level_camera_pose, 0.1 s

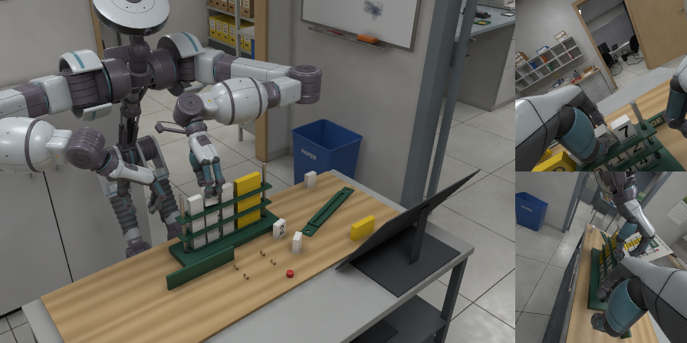R -338 804 1165, 0 100 0, 95 0 31, 32, tips 21 32 153, 29 84 155, 5 84 154. L -149 771 1202, 7 97 -25, -56 25 79, 14, tips 21 -40 152, 30 -74 154, 5 -74 155. Base. Camera 988, 0 51 86, 100 0 0
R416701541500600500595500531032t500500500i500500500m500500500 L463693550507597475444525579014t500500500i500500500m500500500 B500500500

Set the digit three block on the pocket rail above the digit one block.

R416701541501600500595499531032t500499500 L463694550507597475444525579000t501479493i500514495m500508497
